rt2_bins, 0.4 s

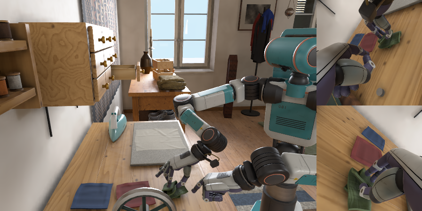R 598 -267 42, 10 -10 -99, 64 -75 14, 17, tips 19 40 121, 21 75 124, 4 70 123, -14 120 112, -32 109 94. L 650 -99 89, 9 -13 -99, -17 97 -14, 0, tips 33 -78 94, 29 -110 116, 5 -29 74, -8 -26 69, -19 -28 64. Camera 1149 123 570, -72 -62 -31, -65 76 0

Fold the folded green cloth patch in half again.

0 130 125 122 132 132 119 208 128 128 128 128 128 128 128 128 128 128 128 128 128 128 128 128 128 128 128 128 128 255 128 128 128 128 128 128 128 128 128 128 128 128 128 128 128
